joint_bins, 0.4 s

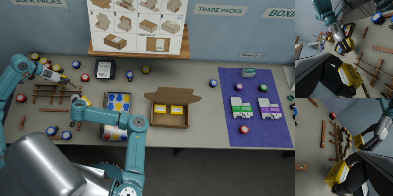R joints 80 -1 -87 94 31 -75 36, 485 131 76, 30 -17 -94, 57 82 4, 66, tips 15 5 124, 21 86 126, 4 86 125. L joints 66 49 -37 91 87 -86 -71, 562 284 147, 34 11 -93, 5 99 13, 66, tips 15 -5 124, 21 -86 125, 4 -86 125. Torso joints 250. Base. Camera 151 -258 1095, 40 4 -92, 21 -98 5

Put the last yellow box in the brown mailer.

137 187 144 182 164 142 87 135 128 128 128 128 128 128 128 128 128 126 127 127 138 125 130 137 137 128 128 128 128 128 128 128 128 128 128 128 128 128
